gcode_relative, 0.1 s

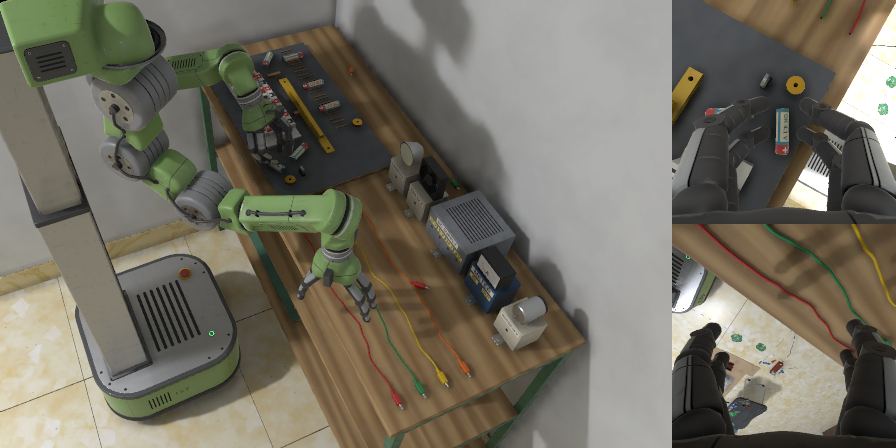R 331 -540 91, 0 -11 -99, 63 -77 9, 126, tips 18 -74 147, 18 74 147, -18 74 147, -18 -74 147. L 403 -85 70, 23 -44 -87, -89 -46 0, 31, tips 18 23 147, 18 -23 147, -18 -23 146, -18 23 146. Base. Camera -49 -1109 1206, 33 52 -78, 88 -47 6

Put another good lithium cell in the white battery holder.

T2 G91 G1 X-0.4 Y0.4 Z-8.2 A0.0 B0.0 C0.0 S30.9
